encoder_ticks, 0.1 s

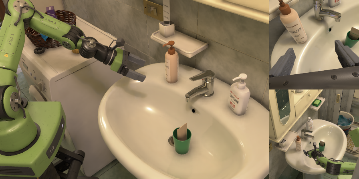R joints -95 58 -56 117 6 -10 -115, 415 321 937, 84 8 -54, 9 -100 0, 94. Torso joints 183. Camera 545 -532 1561, -15 75 -64, 99 11 -10
963,2708,1412,3374,2111,1937,741,94,183

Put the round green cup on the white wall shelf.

1001,2804,1439,3405,2158,1894,867,94,183
